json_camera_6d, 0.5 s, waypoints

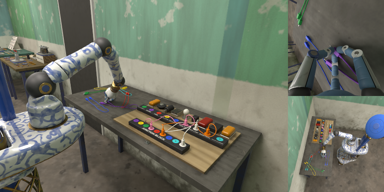R -279 34 1390, -46 54 71, 54 80 -25, 9, tips 0 -13 146, 12 3 145, -13 3 145. Base. Camera 558, 1 -93 -37
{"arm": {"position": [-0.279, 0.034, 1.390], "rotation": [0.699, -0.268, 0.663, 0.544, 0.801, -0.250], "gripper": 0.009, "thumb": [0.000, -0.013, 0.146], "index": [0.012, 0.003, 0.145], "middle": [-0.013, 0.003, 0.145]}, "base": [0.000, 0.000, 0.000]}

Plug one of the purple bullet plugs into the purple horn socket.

{"arm": {"position": [-0.278, 0.018, 1.382], "rotation": [0.695, -0.264, 0.669, 0.548, 0.796, -0.255], "gripper": 0.000, "thumb": [0.000, -0.003, 0.141], "index": [-0.003, -0.002, 0.138], "middle": [0.002, -0.001, 0.138]}, "base": [0.000, 0.000, 0.000]}
